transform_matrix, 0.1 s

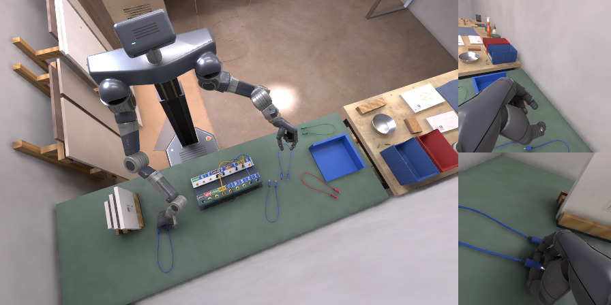R 650 -246 855, 34 -6 -94, -16 -99 0, 0, tips 17 35 105, 20 57 107, 6 43 68, -10 40 60, -21 39 55. L 555 431 1279, 73 -23 -64, -30 -95 0, 14, tips 15 -26 124, 15 -67 125, 6 -43 74, -10 -41 66, -22 -39 59. Base. Camera 782 64 2131, -32 13 -94, 34 94 1
right matrix: 0.928 -0.158 0.338 0.650 -0.148 -0.987 -0.055 -0.246 0.343 0.001 -0.939 0.855; gripper: 0.000; thumb: 0.017 0.035 0.105; index: 0.020 0.057 0.107; middle: 0.006 0.043 0.068; ring: -0.010 0.040 0.060; little: -0.021 0.039 0.055
left matrix: 0.612 -0.299 0.732 0.555 -0.194 -0.954 -0.227 0.431 0.767 -0.003 -0.642 1.279; gripper: 0.014; thumb: 0.015 -0.026 0.124; index: 0.015 -0.067 0.125; middle: 0.006 -0.043 0.074; ring: -0.010 -0.041 0.066; little: -0.022 -0.039 0.059
base: 0.000 0.000 0.000

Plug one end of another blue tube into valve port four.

right matrix: 0.928 -0.154 0.338 0.650 -0.144 -0.988 -0.053 -0.246 0.342 0.000 -0.940 0.856; thumb: 0.019 0.050 0.098; index: 0.021 0.042 0.099; middle: 0.006 0.043 0.065; ring: -0.010 0.040 0.059; little: -0.021 0.040 0.053
left matrix: 0.613 -0.299 0.731 0.555 -0.195 -0.954 -0.227 0.430 0.766 -0.003 -0.643 1.279; little: -0.021 -0.040 0.059
